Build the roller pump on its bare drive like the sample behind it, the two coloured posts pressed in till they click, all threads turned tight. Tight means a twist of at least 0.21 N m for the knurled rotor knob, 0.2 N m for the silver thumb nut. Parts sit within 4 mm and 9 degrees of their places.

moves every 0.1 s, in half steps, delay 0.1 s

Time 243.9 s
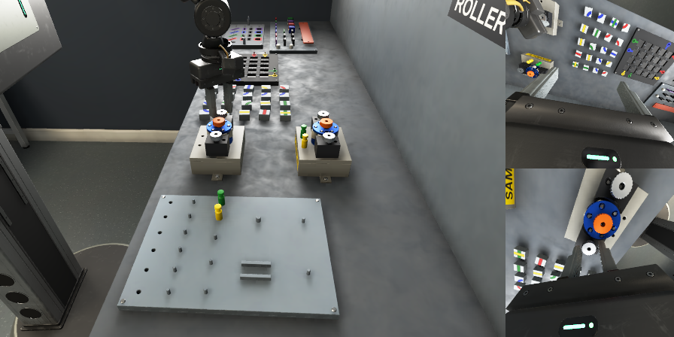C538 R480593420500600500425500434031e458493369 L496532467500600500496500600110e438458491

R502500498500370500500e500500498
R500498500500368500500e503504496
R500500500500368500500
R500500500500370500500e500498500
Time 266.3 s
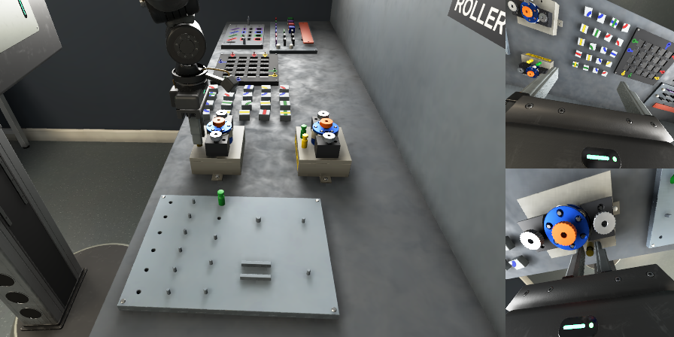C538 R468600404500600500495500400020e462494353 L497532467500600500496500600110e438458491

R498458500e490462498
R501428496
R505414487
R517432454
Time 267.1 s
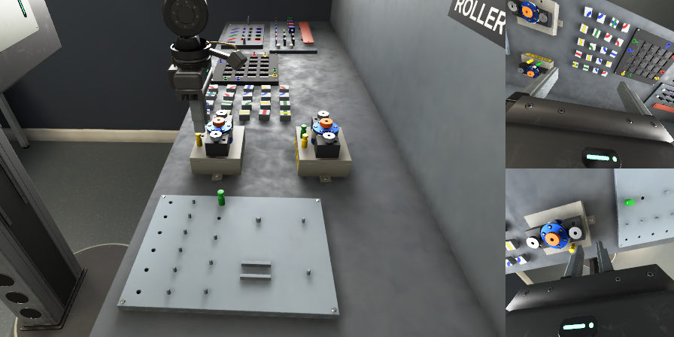C538 R474584387500600500495500400024e459481340 L497532467500600500496500600110e438458492

R536538399e502534417
R532552410500500500500e507554422
R527564424e508562436
R520562449e509560463
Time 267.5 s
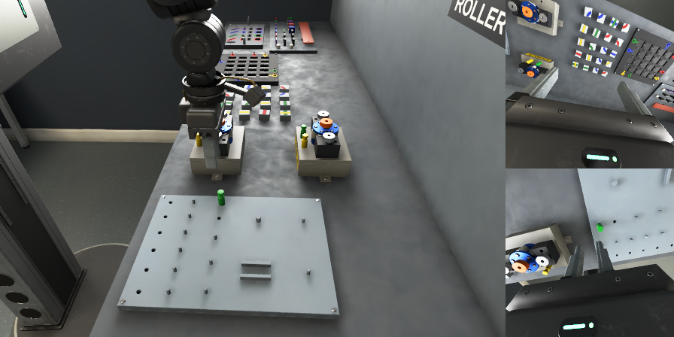C538 R481593369500600500495500400024e459487323 L496532467500600500496500600110e438458491

R511550474e508556477
R503528494
hold
hold
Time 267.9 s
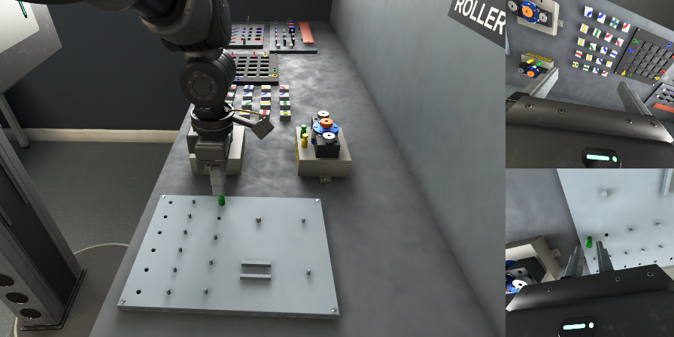C538 R483601363500600500495500400024e461497317 L497532467500600500496500600110e438458491

hold
hold
R500512500
R500524500
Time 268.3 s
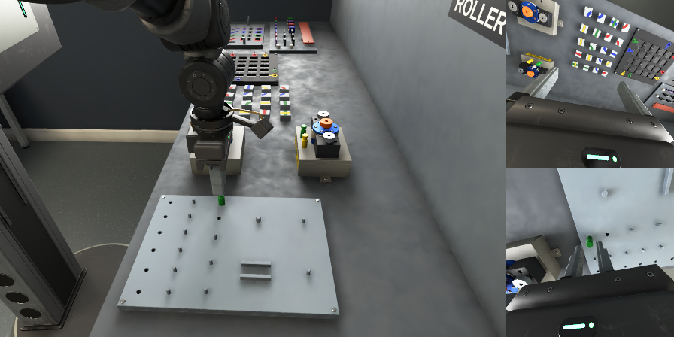C538 R483601364500600500495500400024e461498317 L497532467500600500496500600110e438458491

R500534500
R500532500
R500520498
hold
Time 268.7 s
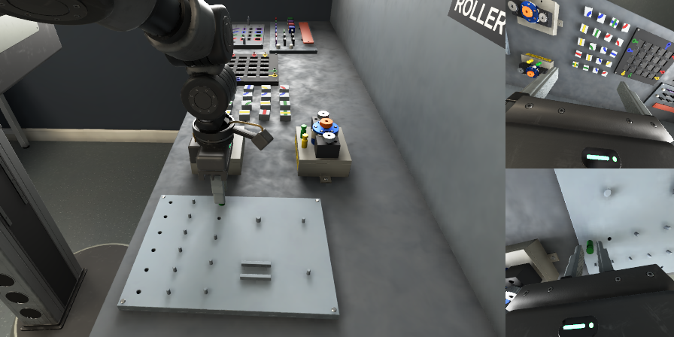C538 R483607364500600500495500400024e462502318 L497532467500600500496500600110e438458491

hold
R500498500500500500476
hold
R500500500
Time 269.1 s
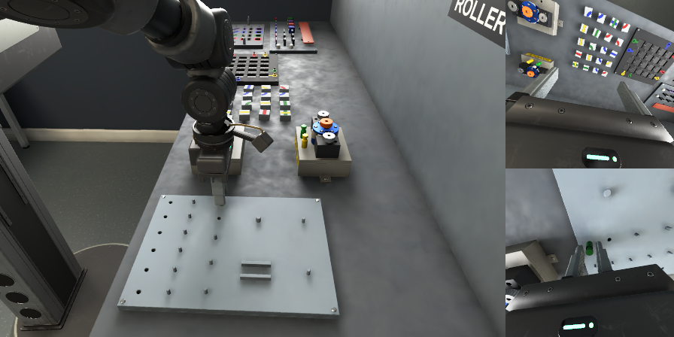C538 R483608363500600500495500400014e462502318 L496532467500600500496500600110e438458491

hold
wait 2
R498482502
R497462504
R495436515
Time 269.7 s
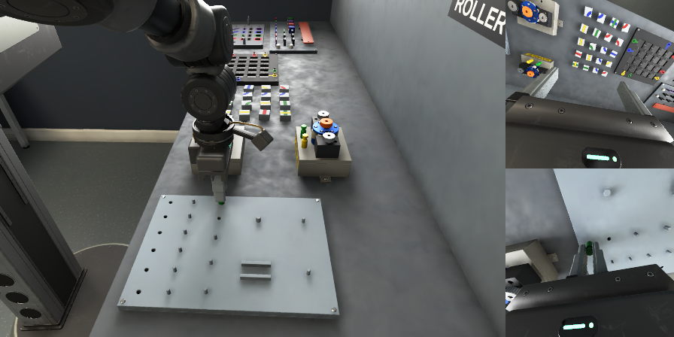C538 R483606364500600500495500400012e462502318 L497532467500600500496500600110e438458491

R490422531
R485418554
R480424573
R475438587e499456567
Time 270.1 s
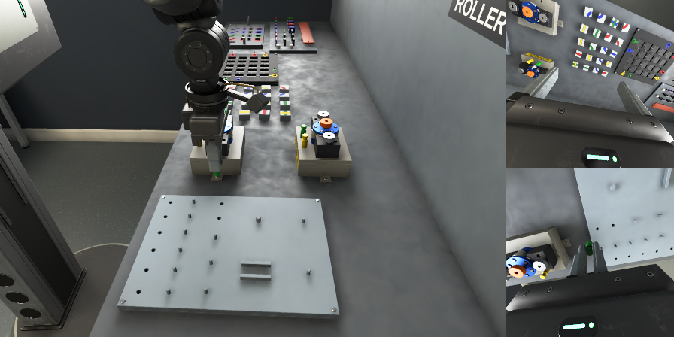C538 R481591371500600500495500400012e460493320 L496532467500600500496500600110e438458491

R472448594e500464575
R470460600e500474584
R470468602e498480585
R470478604
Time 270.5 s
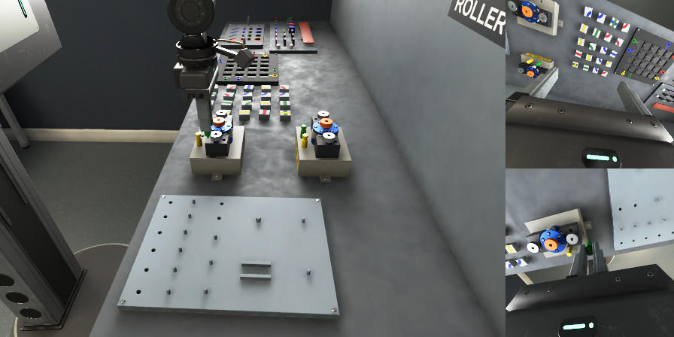C538 R475582389500600500495500400012e460485334 L497532467500600500496500600110e438458491

R470488604
R471510598
R476532583
R484562552
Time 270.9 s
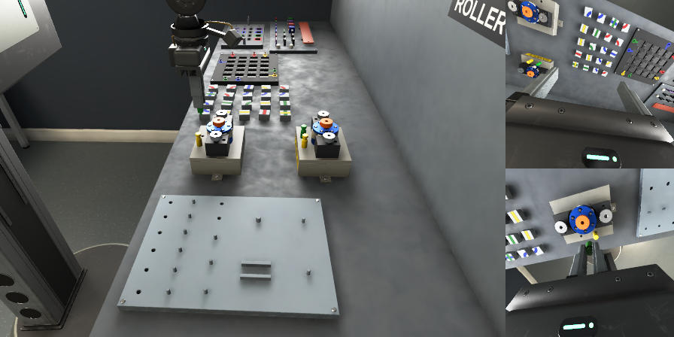C538 R469581409500600500495500400012e459485352 L496532467500600500496500600110e438458491

R494578521
R500574500
R501554496
R500528498
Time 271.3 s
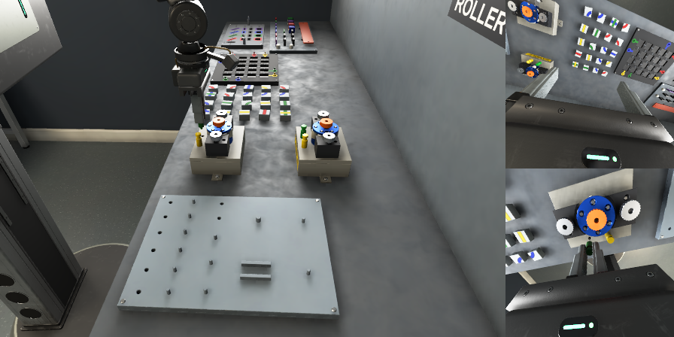C538 R468594414500600500495500400012e461495360 L497532467500600500496500600110e438458491

R498510500
hold
hold
hold
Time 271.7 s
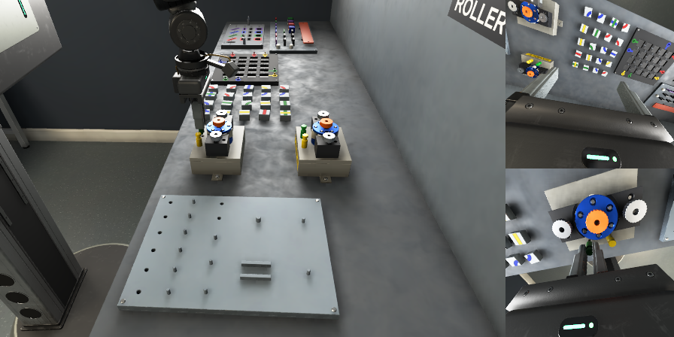C538 R468597414500600500495500400012e462498360 L496532467500600500496500600110e438458491

hold
hold
R502498500
hold
hold
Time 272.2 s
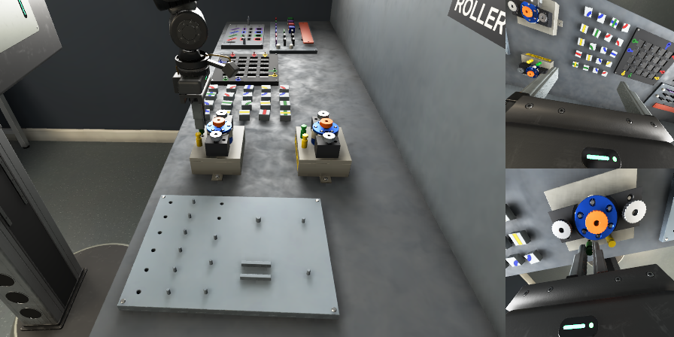C538 R468597414500600500495500400012e462498360 L497532467500600500496500600110e438458491

hold
R498508500
R498516500e499502506
R498520500e501510504
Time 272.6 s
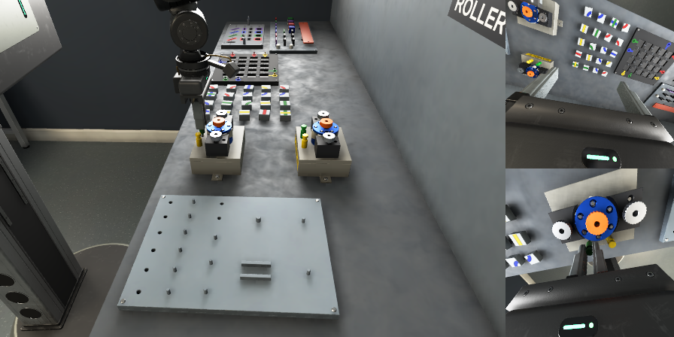C538 R468598414500600500495500400012e462498360 L497532467500600500496500600110e438458491

R500516500e502510502
R500512500
hold
hold
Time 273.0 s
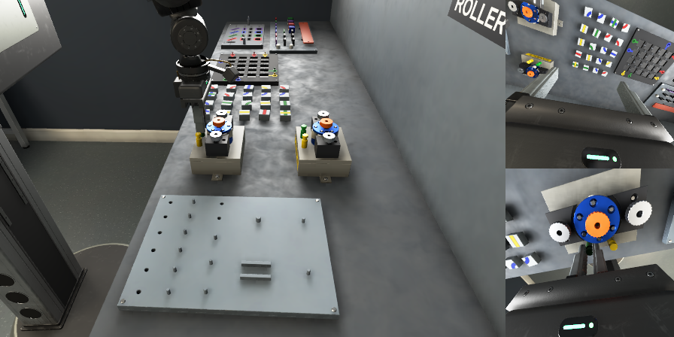C538 R468599414500600500495500400012e462499361 L496532467500600500496500600110e438458491

hold
R500514498
R500518498
R500524498
R500528498
hold
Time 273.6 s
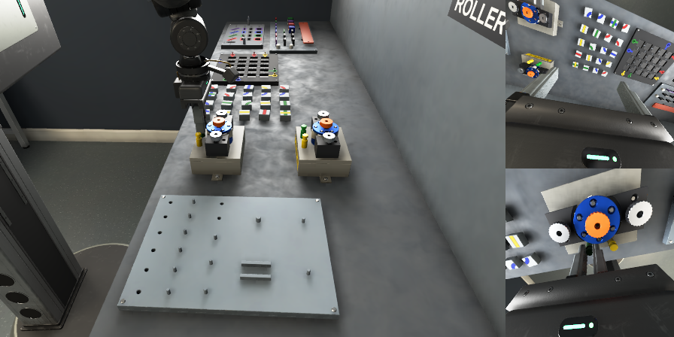C538 R468600414501600500495500400012e462499361 L496532467500600500496500600110e438458491

hold
hold
R500516498
R500508498
R500502498
